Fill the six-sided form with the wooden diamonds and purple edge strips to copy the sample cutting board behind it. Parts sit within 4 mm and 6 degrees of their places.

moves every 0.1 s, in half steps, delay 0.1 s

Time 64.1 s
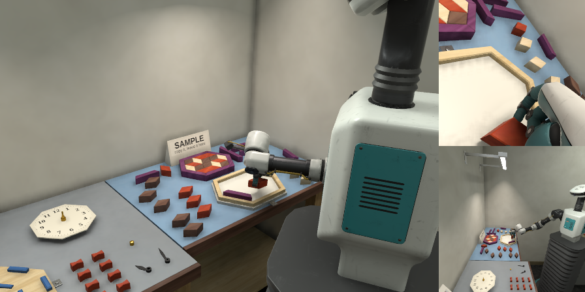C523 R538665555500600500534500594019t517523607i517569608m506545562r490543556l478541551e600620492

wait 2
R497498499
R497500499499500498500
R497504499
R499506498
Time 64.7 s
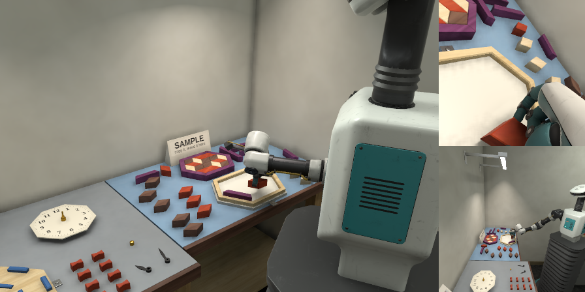C523 R537665555501600500534500594019t517523607i517569608m506545562r490543556l478541551e599620491

R499508498
R501508497
R499508498
R499508498
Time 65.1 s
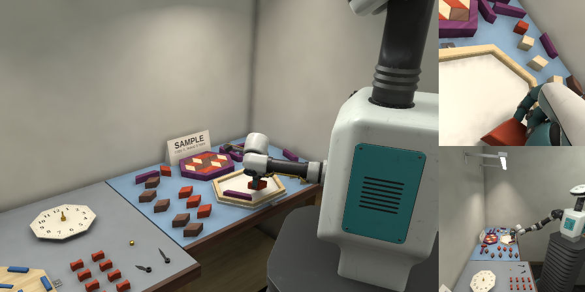C523 R538667555501600499534500594019t517523607i517569608m506545562r490543556l478541551e599622490

R499508498
R499508498
R499508498
R499508498
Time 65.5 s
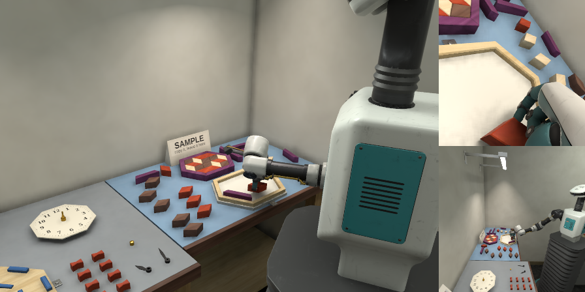C523 R537670556501600499534500594019t517523607i517569608m506545562r490543556l478541551e598623489

R499508498
R499508498
R499506498
R499504498t500504499i501494498
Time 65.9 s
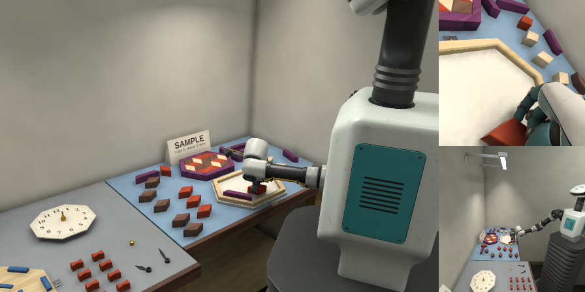C523 R537672556501600499534500594019t517523607i517569608m506545562r490543556l478541551e597624488

Rt500501500i500498500
Rt500499500i500501500
R501498497t500496500i500503500
Rt499494500i500505499
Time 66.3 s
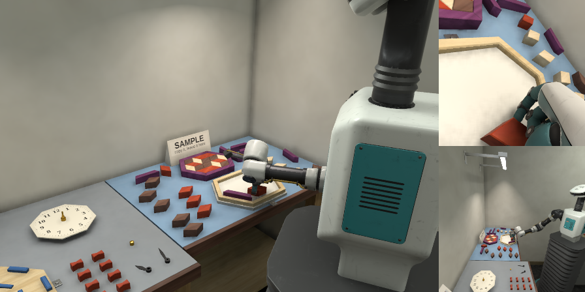C523 R537673556501600500534500594021t517522607i517571608m506545562r490543556l478541551e597624488

Rt498494500i499507499m500499505r500498504l500500503
Rt499497500i499504500m500498507l500499503
Rt500500499m500498508r500498507l501498506
R499490498m500500506
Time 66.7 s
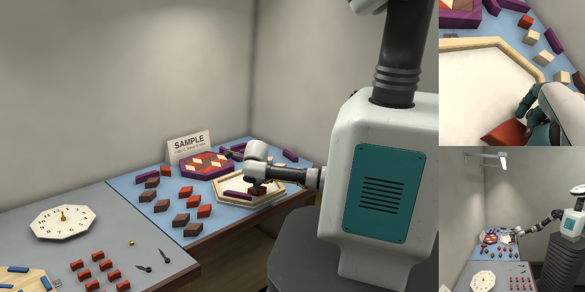C523 R538673556501600500534500594029t515516607i516577607m506543568r490541559l478541554e597624488

R499474498t501501500m500501505l500500503
R492464491500494500500t500499501i500501500r500500502l500500502
R479464475500484500500m500500502r500500502l500500502
R459472454500468500500t500499500r500500502
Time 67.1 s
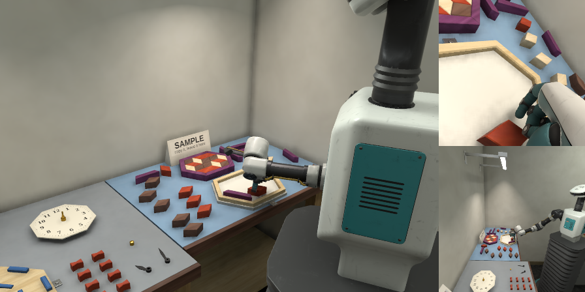C523 R536668554501600500529500596029t516517607i516577608m506544574r490541564l478539558e599622489

R439478434500454500500
R426484420500444500500r500499501
R420486414500438500500
R419490413500436500500
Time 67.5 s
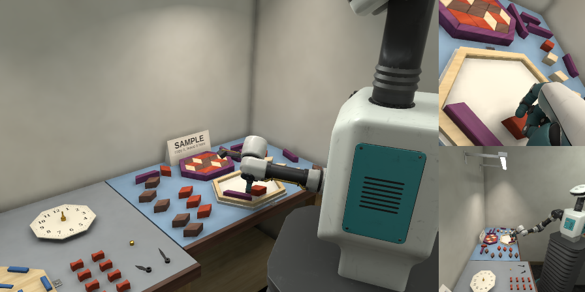C523 R524665541501600500498500600029t516517607i516577608m506544574r490540566l478539559e596629481

R418494414499436503500
R419496413499436503500
R419498413498438501500
R419500413500438500500
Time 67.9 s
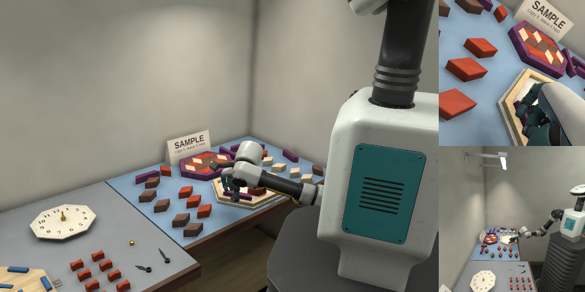C523 R508664524501600500455500589029t516517607i516577608m506544574r490540566l478539559e588637467

R420502414501438502500
R421506416499438503500
R425508419498440501500
R438512432498450501500
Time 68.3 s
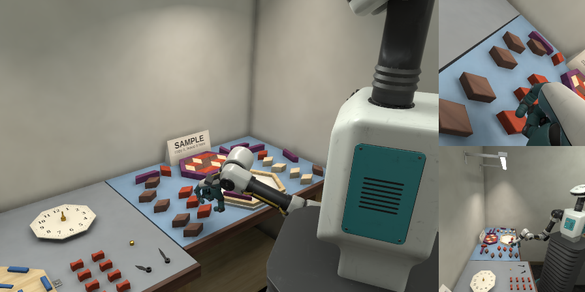C523 R490665505500600500418500558029t516517607i516577608m506544574r490540566l478539559e576641455

R454516448500462500500
R473514469500478500500
R488506484
hold
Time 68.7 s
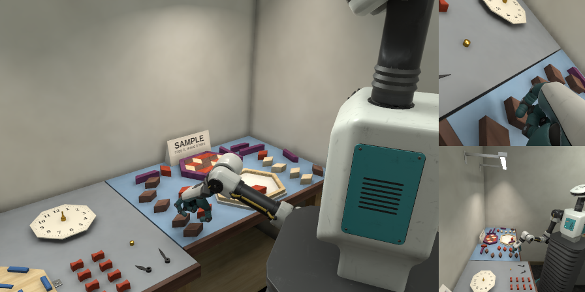C523 R483668498500600500409500542029t516517607i516577608m506544574r490540566l478539559e571641450

hold
hold
hold
R502512499
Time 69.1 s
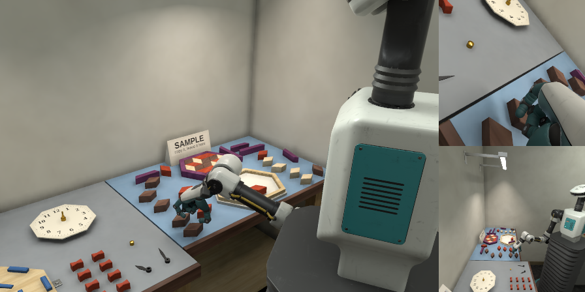C523 R483668498500600500409500542029t516517607i516577608m506544574r490540566l478539559e571641450

R503528498
R503536498
R501530497t500505500i500495500
R501518497
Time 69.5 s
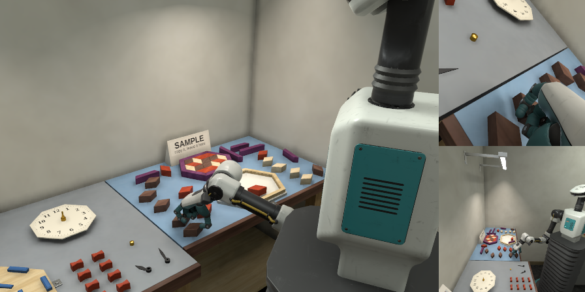C523 R483675498500600500409500542026t516518607i516575608m506544574r490540566l478539559e573642449

R501508497i501495500
R499502498t501503500i501495500
Ri501495500
Ri500495500
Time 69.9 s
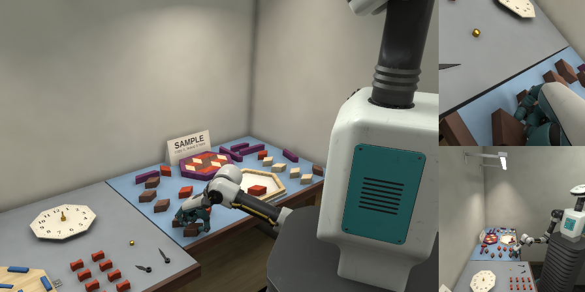C523 R483676498500600500409500542020t517522607i517570608m506544574r490540566l478539559e573642449

Rt500499499i500499499
Rt499501499i500497498m500500498r500500498l500500499
R501490497t500505498i501496497m500500497r500500497l501500497
R499474498m500500497
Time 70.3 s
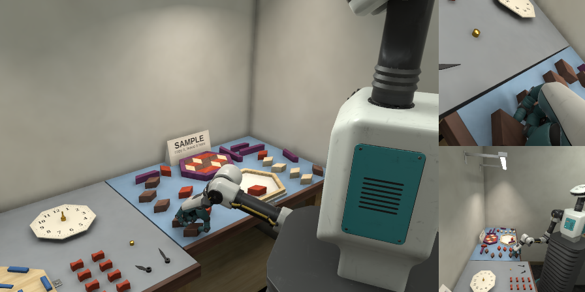C523 R483676498500600500409500542020t516522606i517569607m506544572r490540564l478539558e573642449

R500456500t501506499i501494499m500500497r500500497
R499444503t500505499i501493499m500500497r500500497l501500498
R504444514500496500500m500500497l501500498
R509452532502492499500i501493498m500500497r500500497l500500498
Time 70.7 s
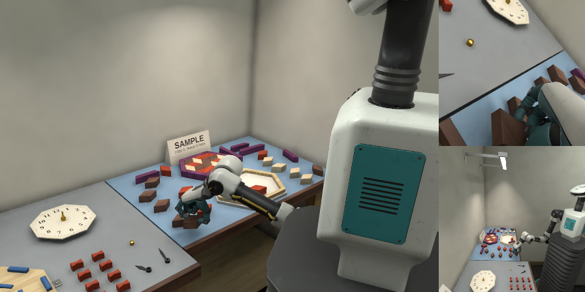C523 R484665500500600500409500541019t517523607i517569608m506544568r490540561l479539555e572641452

R519464556502488499500m500500497l500500498
R528474581502484499500
R538482598502480499500m500500497r500501498l500501498
R548488602502478499500
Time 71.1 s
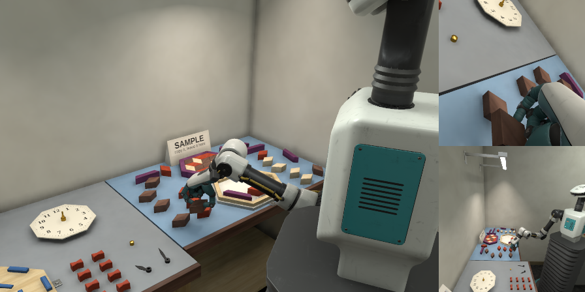C523 R489661515501600502405500531019t517523607i517569608m506544566r490540559l479540553e581635474

R556492600502476499500
R563494597500474500500t500505498m500501498r500501499l500501499
R569494594498474501500
R575496593498474501500
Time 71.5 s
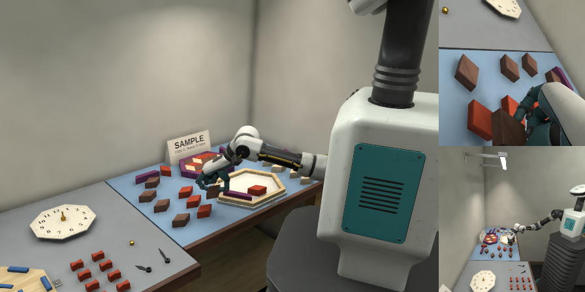C523 R502660535501600502401501513019t517523607i517569608m506545563r490541557l478541552e597615498

R581498587498472501500r499501499l500501499
R586500584498472501500
R588504580498474501500
R586508573498476501500
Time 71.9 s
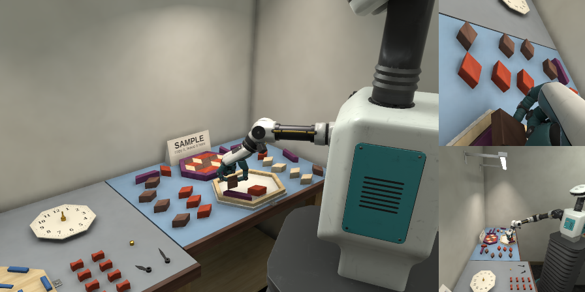C523 R519661553500600502400501494019t517523607i517569608m506545563r490542556l478542551e605593510

R572510556497478502500
R553512539498484501500
R532510519497490499500
R514506504499496498500
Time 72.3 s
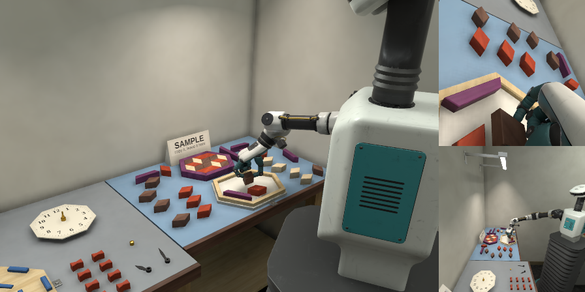C523 R531664563499600500401499483019t517523607i517569608m506545563r490542556l478542551e604591511

R502502496
hold
hold
hold
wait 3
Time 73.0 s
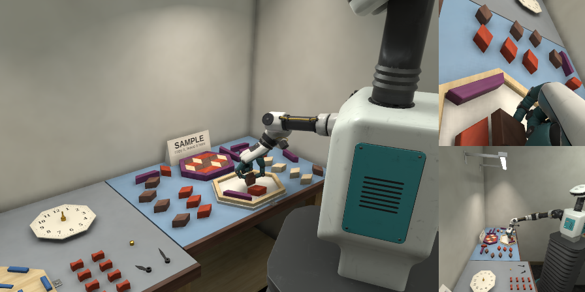C523 R531665563500600500402500483019t517523607i517569608m506545563r490542556l478542551e603592511

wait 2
R502496496
R503500498
R502504499
R498506497
R500508496
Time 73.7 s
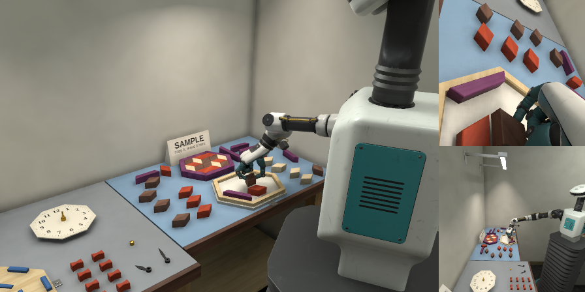C523 R531666563500600500402500483019t517523607i517569608m506545563r490542556l478542551e603593510

R500508496
R501508497500498500500
R501506497
R501506497
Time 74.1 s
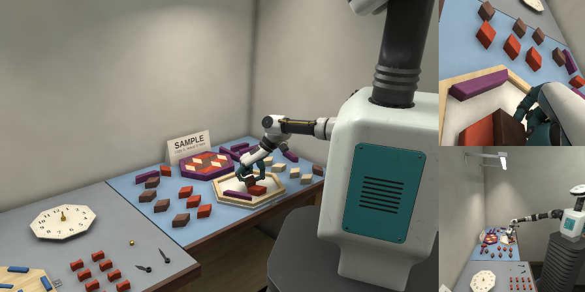C523 R532668563500600500402500482019t517523607i517569608m506545563r490542556l478542551e602596510

R500508496
R500508496
R501508497
R501508497
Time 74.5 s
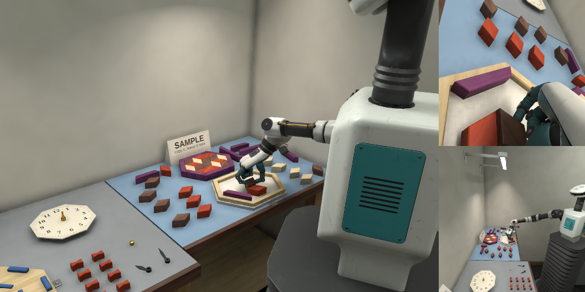C523 R532671563500600500402500482019t517523607i517569608m506545563r490542556l478542551e601598509

R498506497
R499502498
R501500497t500503499i501496499
R501500497t501500500i500499500
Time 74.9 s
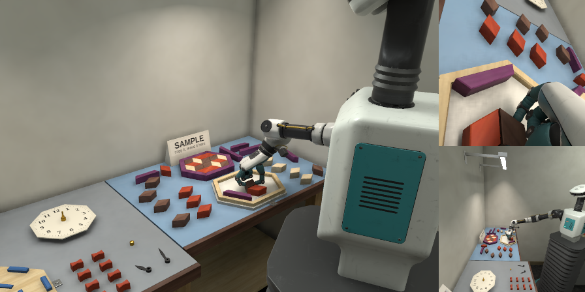C523 R532672563500600500402500482019t517523607i517569608m506545563r490542556l478542551e600599508

Rt500498500i500502500
Rt499495500i499504500
Rt498493500i499507499m500499503r500499502l500499501
Rm500499507l501497503
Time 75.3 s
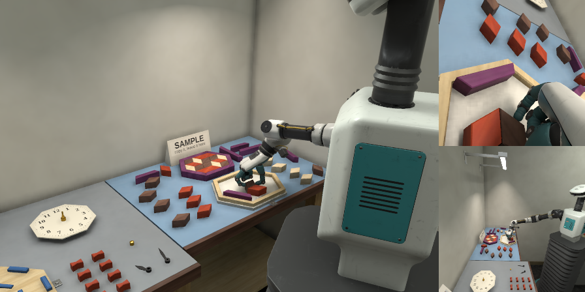C523 R532673563500600500402500482026t516518607i517573608m506544563r490542556l478542551e600599508

Rt500499499m500499509r500499506l500499504
R501494497i500501500l500499503
R501482497m500500505l501499506
R497470495t500499500r500500502
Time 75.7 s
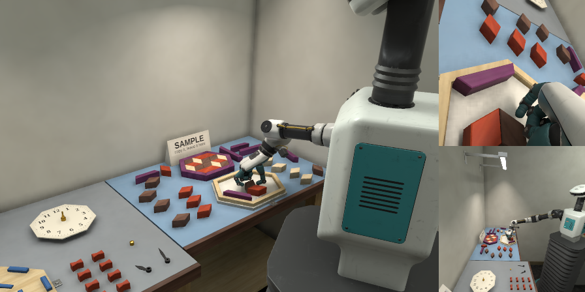C523 R532672563500600499402500482028t516517606i516577608m506543572r490541562l478540556e600599509

R488466486500504500500r500500502
R471470470500508500500r500500502
R449478449500514500500m500500501r500500502
R428484428502518499500r500500502
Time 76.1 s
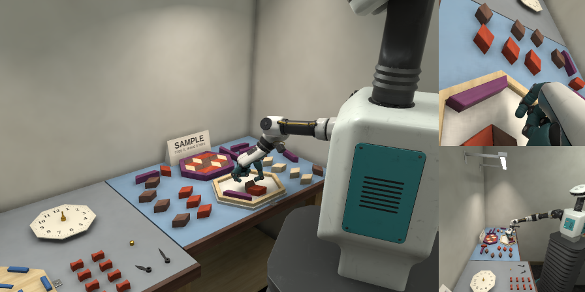C523 R526667558500600500401500487029t516516607i516577608m506543574r490541565l479539559e604595509

R417488416500520500500
R412492412500522500500
R411496415501522502500
R412498417501522502500
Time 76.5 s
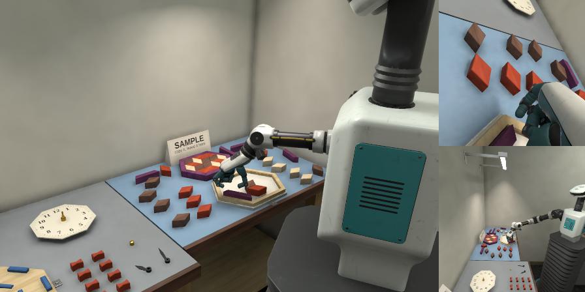C523 R509665541500600500400500502029t516516607i516577608m506543574r490541566l479539559e601608502

R417502421500522500500
R424506429502520499500
R442510444502516499500
R462512462502510499500
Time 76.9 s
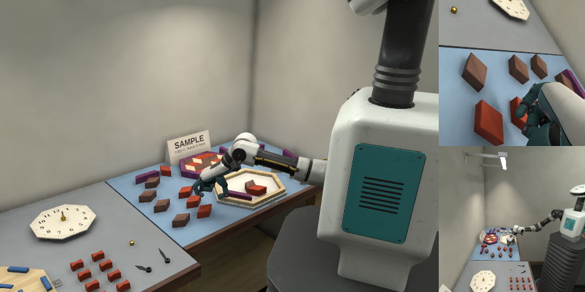C523 R493667527500600500401500516029t516516607i516577608m506543574r490541566l479539559e587627487

R483508482
hold
hold
R501496497
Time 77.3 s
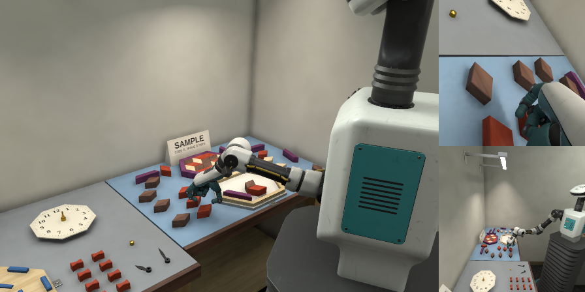C523 R491668525500600500402500517029t516516607i516577608m506543574r490541566l479539559e584629483

hold
R498504497
R499518498
R502528499
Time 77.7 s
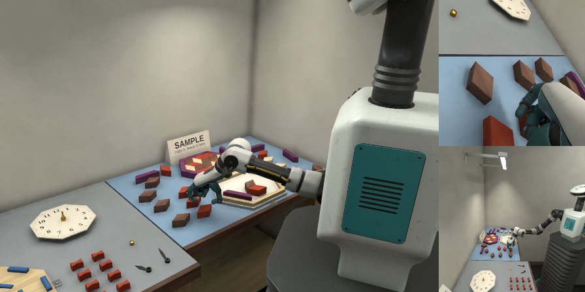C523 R491670524500600500402500517029t516516607i516577608m506543574r490541566l479539559e584630483

R502532499
R501526497t500505500i500495500
R499514498501500502500
R499504498i501495500
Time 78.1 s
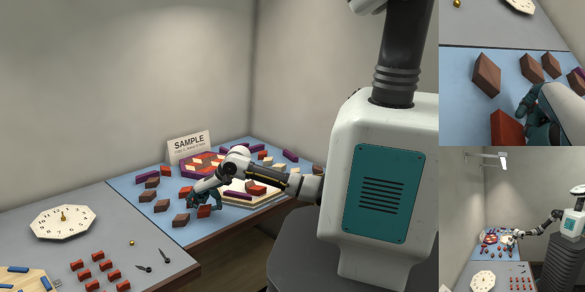C523 R491676525500600500402500517024t516519607i516573608m506543574r490541566l479539559e583631481

Rt501503500i501495500
Ri501495500
Ri500495500
Rt500499499i500499499m500500499
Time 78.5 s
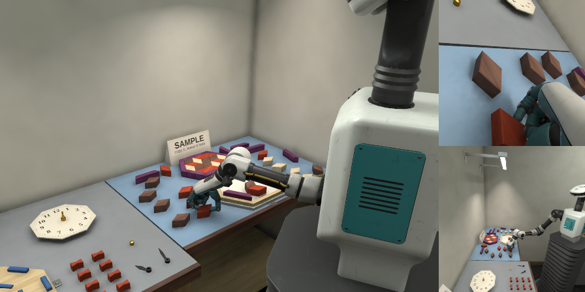C523 R491676525500600501402499517020t517521607i517569608m506543574r490541566l479539559e583631480

R501494497t499502498i500497498m500500498r500500498l500501498
R501480497t500505498i501496497m500500497r500500497l500500497
R499464498m500500497l501500497
R501450502t500506499i501494499m500500497r500500497l501500497
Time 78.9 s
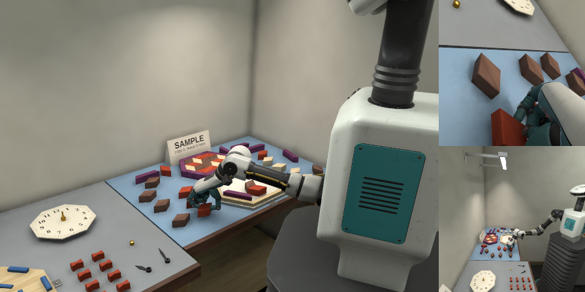C523 R491672525500600501402499517019t517522606i517569607m506543571r490540563l479539557e584630482

R505444504500504500500i501493499m500500497r500500497
R516448519500512500500m500500497l500500498
R528460537500520500500m500500497r500500497l500500498
R546474563500532500500
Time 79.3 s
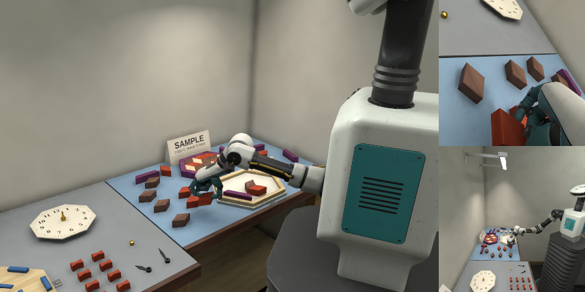C523 R494663529500600501403499525019t516523607i517569608m506543568r490540560l479539554e589626488

R558482584500544500500i501493497m500500497r500501497l500501498
R567490595499552498500
R568496597500552500500
R565502592500550500500m500501498r500501498l500501499
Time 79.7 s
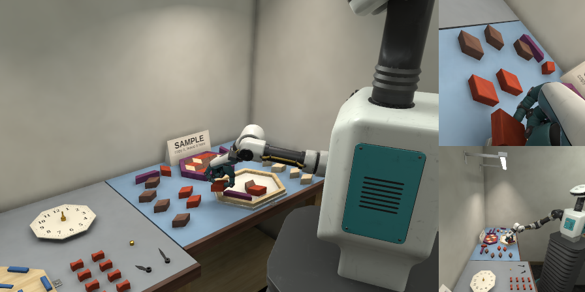C523 R507661547500600500417500555018t516523607i517569608m506544565r490541558l479540552e599615497

R561504585500546500500
R547508565500536500500
R533512545502524499500m500501499r499501499l500501499
R515510521502512499500
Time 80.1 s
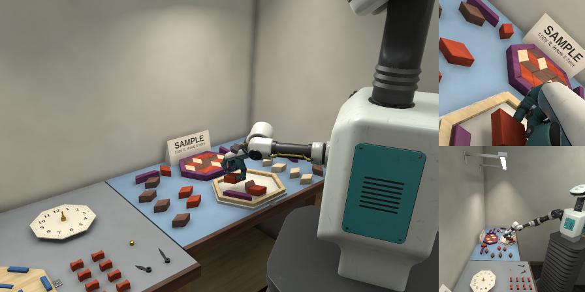C523 R517664562500600500434500575019t516523607i517569608m506545564r490542556l478541551e602610500

hold
hold
R500498496
hold
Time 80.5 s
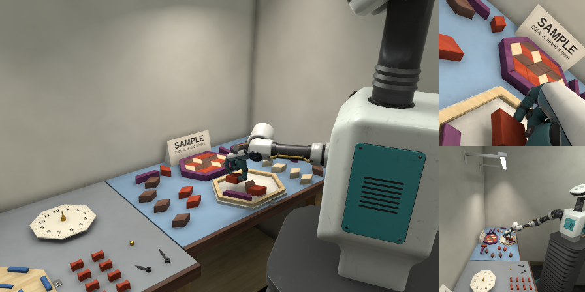C523 R518665563500600500435500576019t516523607i517569608m506545563r489542556l478542551e602611500

hold
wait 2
R498500497
R498502497
R499506498
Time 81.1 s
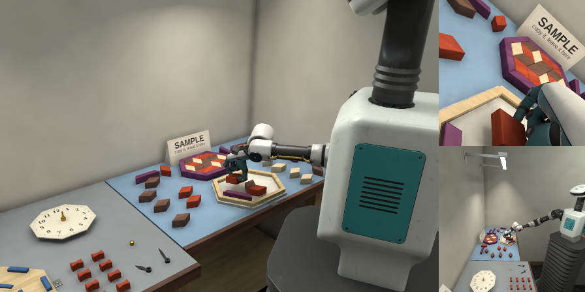C523 R518665563500600500435500576019t516523607i517569608m506545563r489542556l478542551e602612499

R500508500
R499508498
R499506498
R501508497
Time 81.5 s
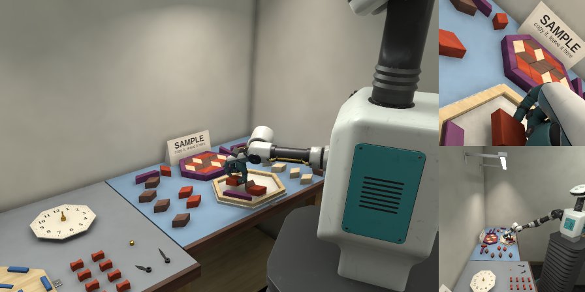C523 R518667563500600500435500576019t516523607i517569608m506545563r489542556l478542551e601613498

R501508497
R499508498
R499506498
R499508498
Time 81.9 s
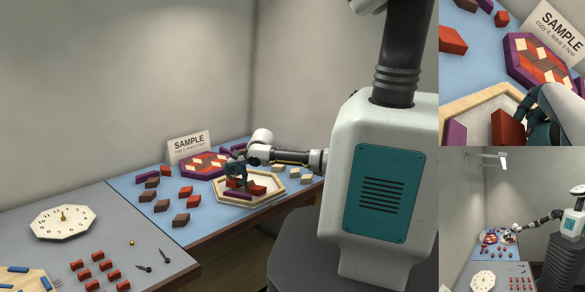C523 R518670563500600500435500576019t516523607i517569608m506545563r489542556l478542551e600615497

R501508497
R499508498
R501506497
R499504498
